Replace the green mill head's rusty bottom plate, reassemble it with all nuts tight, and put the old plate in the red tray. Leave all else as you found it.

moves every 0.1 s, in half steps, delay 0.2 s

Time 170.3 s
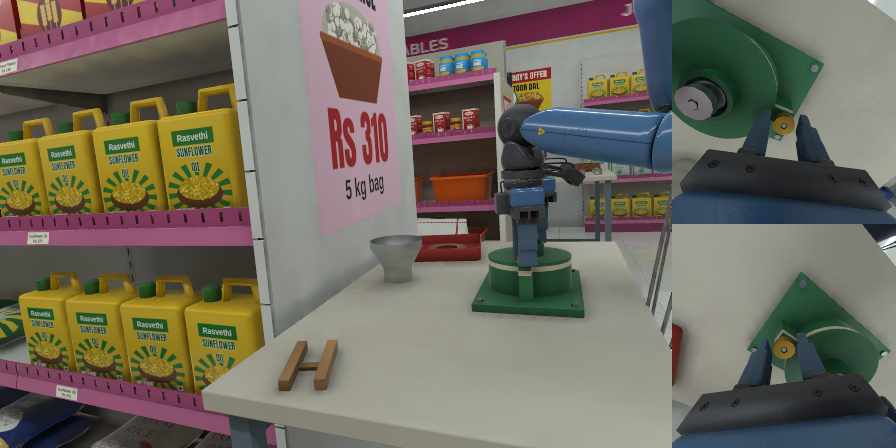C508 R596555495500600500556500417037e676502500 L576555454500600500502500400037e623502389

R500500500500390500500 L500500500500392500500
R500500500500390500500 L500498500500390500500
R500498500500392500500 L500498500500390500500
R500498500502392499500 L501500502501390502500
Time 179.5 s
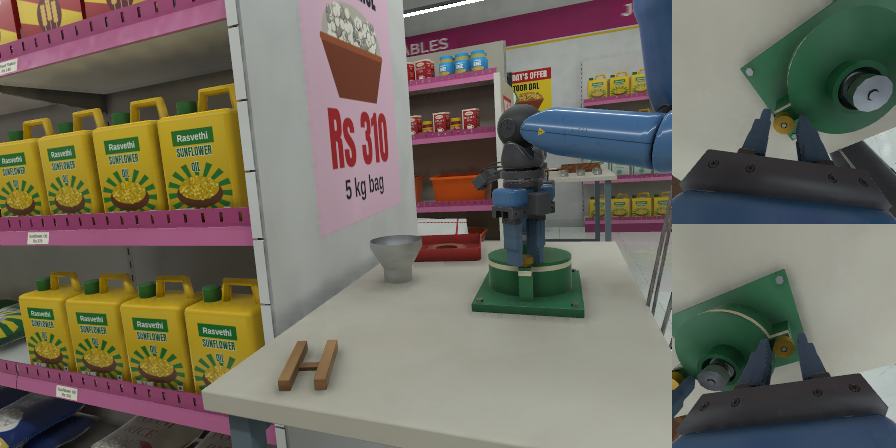C508 R596555495500600500556500583032e675502500 L576555454500600500592500539026e623502389

hold
R500500500500508500500 L500500500500508500500
R500500500500546500500 L500500500500546500500
R501500502500588500500 L500500500500588500500
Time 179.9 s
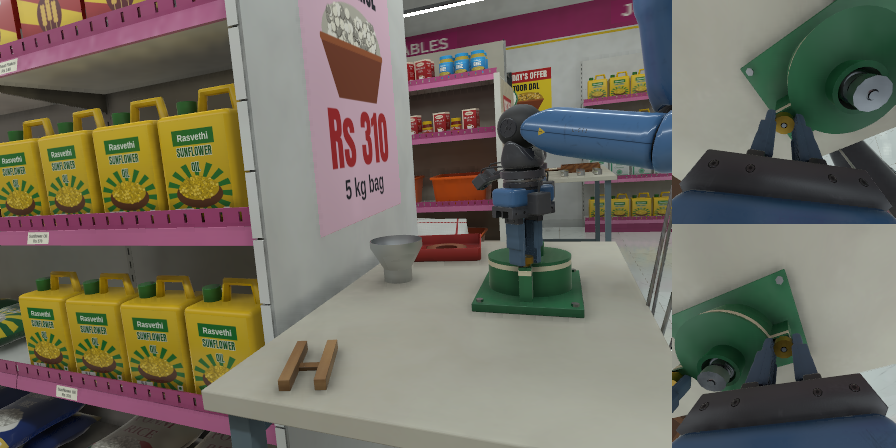C508 R596555495500600500558500581025e675502500 L576555454500600500593500537025e623502389

R501500502500606500500 L500500500500606500500
R501500502500608500500 L500500500500608500500
R501500502500610500500 L500500500500610500500
R501500502500610500500 L500500500500610500500
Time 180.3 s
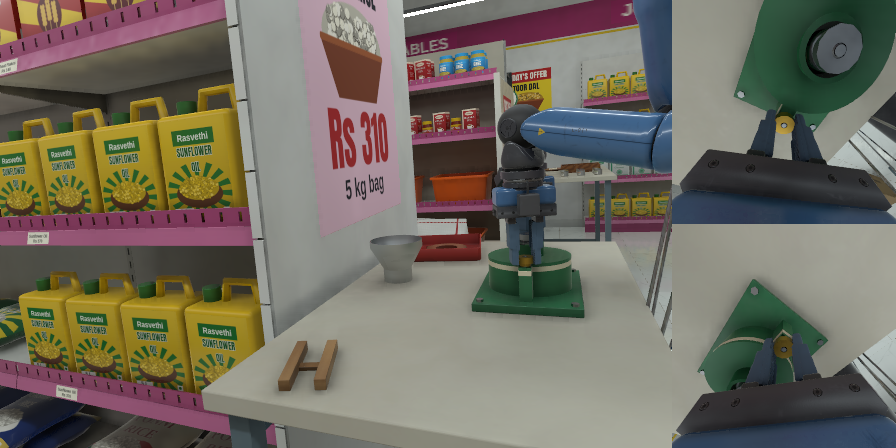C508 R596555495500600500598500521025e675502500 L576555454500600500594500465025e623502389

R501500502500610500500 L500500500500610500500
R501500502500610500500 L500500500500608500500
R503500501500610500500 L500500500500608500500
R503500501500608500500 L500500500500610500500
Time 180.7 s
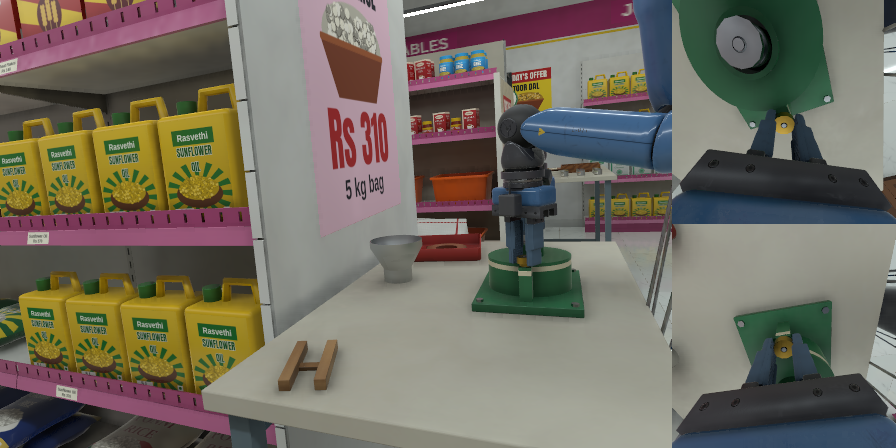C508 R596555495500600500581500441025e675502500 L576555454500600500537500407025e623502389

R503500501500608500500 L500500500500610500500
R503500501500610500500 L500500500500610500500
R503500501500610500500 L500500500500610500500
R502500499500610500500 L500500500500610500500
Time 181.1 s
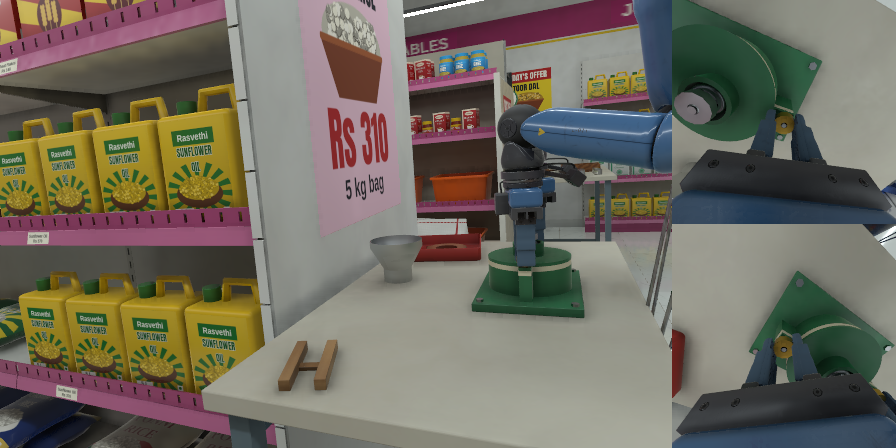C508 R596555495500600500511500401025e676502500 L576555454500600500455500411025e623502389

R502500499500610500500 L500500500500608500500
R502500499500608500500 L500500500500608500500
R502500499500608500500 L500500500500610500500
R502500499500610500500 L500500500500610500500
